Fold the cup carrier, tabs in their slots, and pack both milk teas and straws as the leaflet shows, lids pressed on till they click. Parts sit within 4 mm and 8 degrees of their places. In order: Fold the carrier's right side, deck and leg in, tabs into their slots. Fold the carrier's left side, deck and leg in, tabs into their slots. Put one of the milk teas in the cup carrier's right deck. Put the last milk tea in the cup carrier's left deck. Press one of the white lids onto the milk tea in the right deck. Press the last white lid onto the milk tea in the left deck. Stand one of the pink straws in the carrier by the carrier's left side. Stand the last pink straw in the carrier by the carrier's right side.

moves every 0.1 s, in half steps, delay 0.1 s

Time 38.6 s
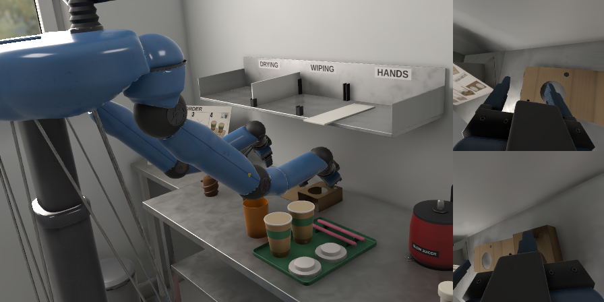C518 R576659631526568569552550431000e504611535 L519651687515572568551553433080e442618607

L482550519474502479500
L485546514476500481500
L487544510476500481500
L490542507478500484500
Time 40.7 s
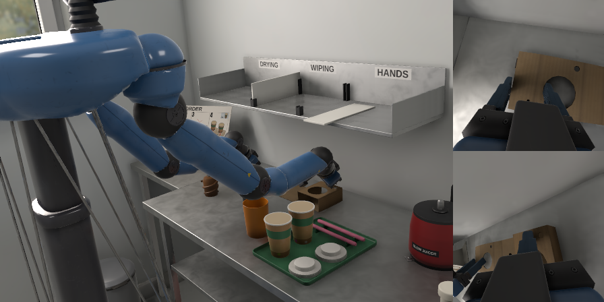C518 R576659631526568569552550431000e504611535 L513670692535584541561513422067e434620613

L503494500513502510500
L502492499519502516500
L502492499523502517500
L503492498524504519500
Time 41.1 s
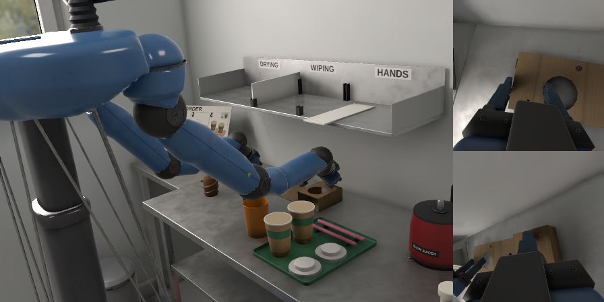C518 R576659631526568569552550431000e504611535 L513669692527581552559529424066e436620610

L503492498526504521490
L502494496525502523500
L502494496525502523500
L504492495526502521500
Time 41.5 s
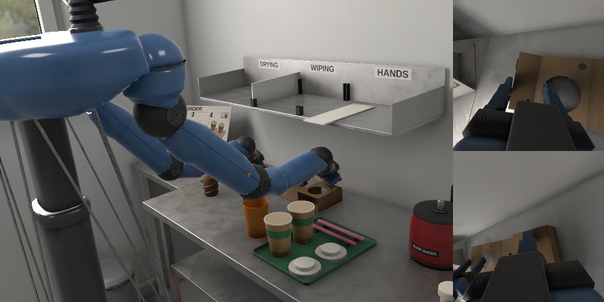C518 R576659631526568569552550431000e504611535 L514667691515572568552553433064e440619607

L504492495526502521500
L503494498526502521500
L503496498522502519500
L503496498516502515500
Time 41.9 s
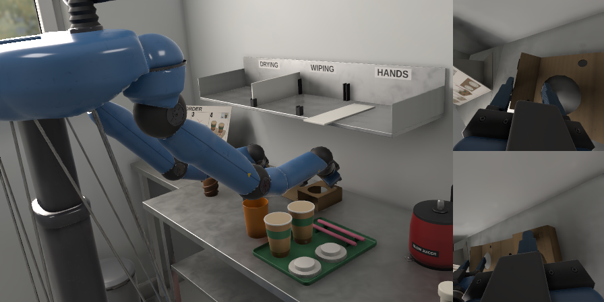C518 R576659632526567569552551431000e504611535 L515666690505558581543572445059e443618604

L502498499510502510517
hold
hold
hold
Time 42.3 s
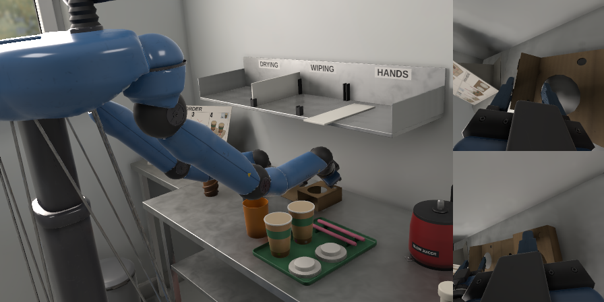C518 R576659632526568569552551431000e504611535 L515665690502553585538578450071e444617604

hold
hold
L510500493
L524490485495500496500
